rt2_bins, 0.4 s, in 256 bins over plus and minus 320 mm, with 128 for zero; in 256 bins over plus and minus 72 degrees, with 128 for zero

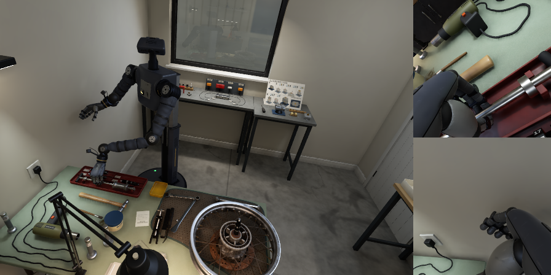R 498 -131 344, 71 41 -57, 50 -87 0, 78, tips 15 0 124, 21 93 126, 4 93 125, -12 94 122, -28 95 107. L 606 154 33, 0 0 -100, -83 -56 0, 7, tips 15 -34 124, 21 -55 126, 4 -56 126, -13 -57 122, -27 -52 109. Base. Camera 980 1347 1157, -64 -54 -54, -69 71 11

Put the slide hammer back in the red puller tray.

0 128 128 128 128 128 128 48 128 128 128 128 128 128 128 128 128 128 128 128 128 128 128 126 130 128 128 128 128 255 128 127 128 128 128 128 128 128 128 128 128 128 128 128 128 128 128 128
